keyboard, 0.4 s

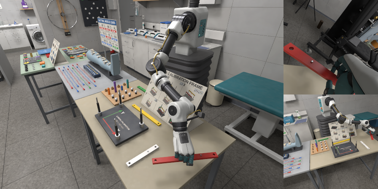R 167 599 432, 0 100 0, 12 0 -99, 10, tips 17 29 107, 18 63 108, 6 44 64, -10 41 58, -20 38 54. Base. Camera 1466, -2 52 86, 100 4 0

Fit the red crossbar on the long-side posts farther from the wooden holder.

> a23 r74 s17 e16 x10
